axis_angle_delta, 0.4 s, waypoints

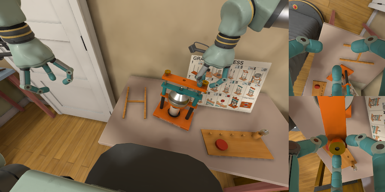R 503 -153 298, 0 0 -100, 59 -80 0, 36, tips 0 -26 146, 22 13 146, -22 13 147. L 333 372 339, 1 0 -100, 64 77 0, 50, tips 0 33 133, 28 -16 134, -28 -16 134. Base. Camera 103 17 600, 67 14 -73, 20 -98 0

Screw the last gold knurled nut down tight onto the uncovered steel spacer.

right position: 0.0 0.0 0.0; rotation: 0.01 0.00 1.00 60.9; gripper: 3.6; index: 0.0 0.0 0.0; middle: 0.0 0.0 0.0
left position: 0.0 0.0 0.0; gripper: 5.0; thumb: 0.0 0.0 0.0; index: 0.0 0.0 0.0; middle: 0.0 0.0 0.0
base: 0.0 -0.1 0.0
